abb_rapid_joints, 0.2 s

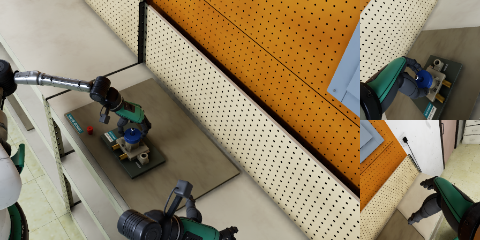R joints 104 47 -52 99 -110 92 -64, 550 -149 435, 44 70 -56, 70 -66 -28, 96, tips 15 -12 123, 21 106 124, 4 106 125, -13 107 122, -28 104 102. L joints 121 94 -112 118 79 -60 18, 454 376 104, -1 1 -100, -99 16 1, 51, tips 16 -13 124, 23 -79 125, 5 -78 125, -10 -41 61, -21 -40 55. Torso joints 285. Base. Camera 321 -584 1261, 20 64 -74, 98 -20 8
T_ROB_R: MoveAbsJ [104.1,46.6,-52.1,99.4,-109.5,92.2,-63.7], vmax, fine, tool0;
T_ROB_R: g_MoveTo 96.0;
T_ROB_R: Set_thumb [15.0,-12.0,123.1];
T_ROB_R: Set_index [21.1,105.6,124.2];
T_ROB_R: Set_middle [4.0,106.3,125.3];
T_ROB_R: Set_ring [-12.5,106.7,121.6];
T_ROB_R: Set_little [-28.1,104.4,102.2];
T_ROB_L: MoveAbsJ [121.3,93.9,-112.4,118.4,79.1,-59.9,18.2], vmax, fine, tool0;
T_ROB_L: g_MoveTo 50.6;
T_ROB_L: Set_thumb [16.1,-12.7,124.4];
T_ROB_L: Set_index [23.5,-78.6,125.1];
T_ROB_L: Set_middle [5.5,-77.9,124.6];
T_ROB_L: Set_ring [-10.1,-40.6,60.6];
T_ROB_L: Set_little [-20.9,-39.8,55.3];
Set_torso [284.7];
Set_base [0.0,0.0,0.0];

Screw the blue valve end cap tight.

T_ROB_R: MoveAbsJ [104.2,46.6,-52.0,99.4,-109.4,92.4,-63.7], vmax, fine, tool0;
T_ROB_L: MoveAbsJ [121.2,92.9,-112.2,111.6,97.2,-58.7,-11.7], vmax, fine, tool0;
T_ROB_L: g_MoveTo 35.6;
T_ROB_L: Set_thumb [14.3,-26.3,123.2];
T_ROB_L: Set_index [23.3,-69.2,124.1];
T_ROB_L: Set_middle [5.9,-70.5,123.0];
T_ROB_L: Set_ring [-10.2,-41.7,58.4];
T_ROB_L: Set_little [-21.1,-40.1,54.5];
Set_torso [283.0];
Set_base [-0.2,-0.1,0.0];
